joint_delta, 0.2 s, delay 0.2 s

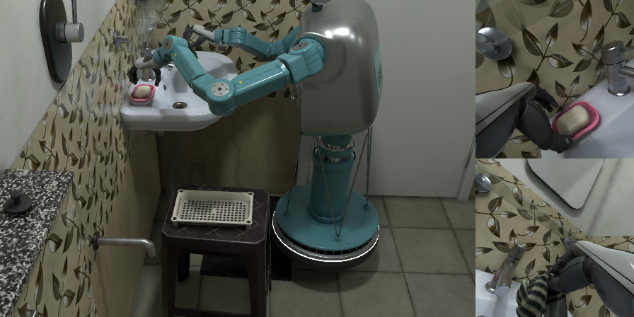R joints 51 10 -46 110 -27 -68 65, 648 -35 945, 74 19 -65, 67 -17 72, 0, tips 12 37 125, 22 48 125, 3 50 127. L joints 81 43 -56 92 44 -71 58, 689 242 912, 18 -20 -96, -97 -21 -14, 62, tips 15 -7 124, 21 -84 125, 4 -84 125. Torso joints 185. Base. Camera -178 1879 1849, 24 -78 -58, -95 -30 1

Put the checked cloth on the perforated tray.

R500500500499500500500501t504520493i497488495m501492496 L429647539779426496589499t500499500i500500500m500500500 B500500500
